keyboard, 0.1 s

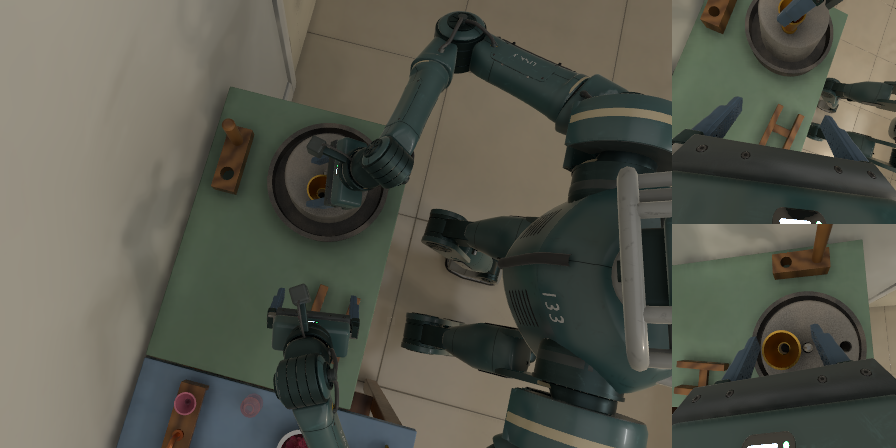R -30 902 227, -54 84 7, 11 -1 99, 72. L -26 849 12, 5 86 50, 99 0 -11, 110. Base. Camera 1796, 1 99 16, 100 -1 0

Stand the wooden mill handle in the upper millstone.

R> a16 r5 w14 l1
